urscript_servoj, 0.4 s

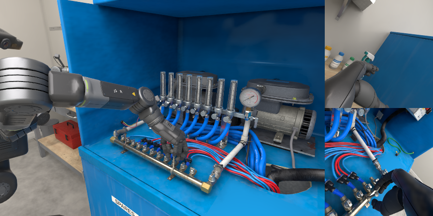R joints 24 122 -33 104 79 -59 81, 365 -638 938, 0 0 -100, 37 -93 0, 19, tips 15 29 124, 24 64 125, 6 64 125, -10 40 66, -21 39 59. L joints 55 20 -6 112 66 -62 61, 547 84 1141, 9 -98 -15, -96 -5 -27, 96, tips 15 12 123, 21 -106 124, 4 -106 125, -13 -107 122, -28 -104 102. Torso joints 190. Camera -95 -946 1315, 74 57 -34, 61 -79 0
servoj([0.4251, 2.1370, -0.5723, 1.8213, 1.3774, -1.0227, 1.4222]) # right
rq_move(203) # right
set_thumb([0.015, 0.029, 0.124]) # right
set_index([0.024, 0.064, 0.125]) # right
set_middle([0.006, 0.064, 0.125]) # right
set_ring([-0.010, 0.040, 0.066]) # right
set_little([-0.021, 0.039, 0.059]) # right
servoj([0.9684, 0.3502, -0.1004, 1.9500, 1.1573, -1.0833, 1.0710]) # left
rq_move(0) # left
set_thumb([0.015, 0.012, 0.123]) # left
set_index([0.021, -0.106, 0.124]) # left
set_middle([0.004, -0.106, 0.125]) # left
set_ring([-0.013, -0.107, 0.122]) # left
set_little([-0.028, -0.104, 0.102]) # left
set_torso([0.190])

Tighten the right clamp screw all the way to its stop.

servoj([0.4258, 2.1366, -0.5726, 1.8208, 1.3786, -1.0222, 1.4201]) # right
rq_move(244) # right
set_thumb([0.015, 0.037, 0.124]) # right
set_index([0.024, 0.055, 0.126]) # right
set_middle([0.006, 0.055, 0.125]) # right
